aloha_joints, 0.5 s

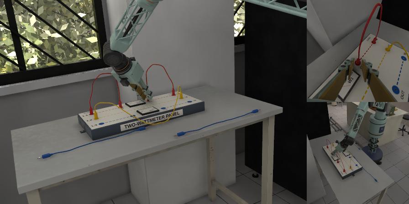R joints 63 65 69 -51 55 122, 292 -980 84, -55 -33 -77, -50 87 -2, 30. Torso joints 221. Camera 895 408 521, -40 -87 -30, -89 44 -9
[1.095, 1.138, 1.208, -0.889, 0.966, 2.124, 0.17, 0.221]

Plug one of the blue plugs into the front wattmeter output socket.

[1.086, 1.062, 1.276, -0.805, 0.940, 2.100, 0.17, 0.221]
